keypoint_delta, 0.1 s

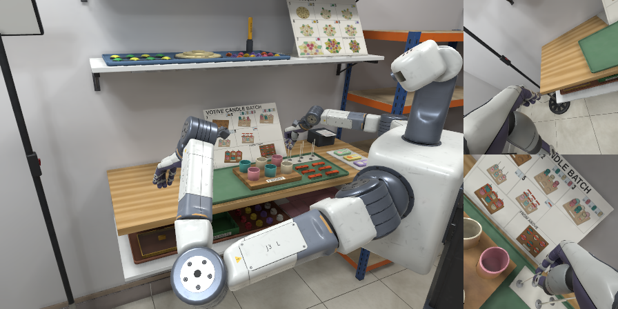R 296 575 1462, -4 100 6, -60 -7 80, 0, tips 15 41 124, 16 55 125, 7 43 72, -10 40 64, -21 39 58. L -138 439 780, 0 100 0, 73 0 -68, 96, tips 15 12 123, 21 -106 124, 4 -106 125, -12 -107 122, -28 -104 102. Base. Camera 675, 1 39 92, 100 -2 0

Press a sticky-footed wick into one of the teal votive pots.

R498475499500500500500500500t500503499i500497499m500500500r500500499l500500500 L500500500 B500500500
